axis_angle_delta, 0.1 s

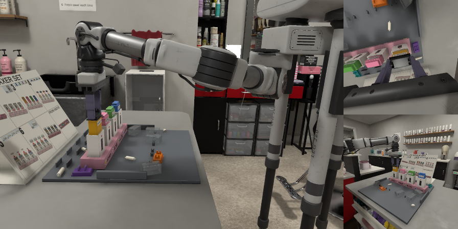R 793 108 174, 0 -1 -100, 5 100 -1, 49. Base. Camera 589 871 379, -3 -96 -26, -100 3 2

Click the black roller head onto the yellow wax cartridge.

position: 0.0 0.1 -1.3; gripper: 3.7
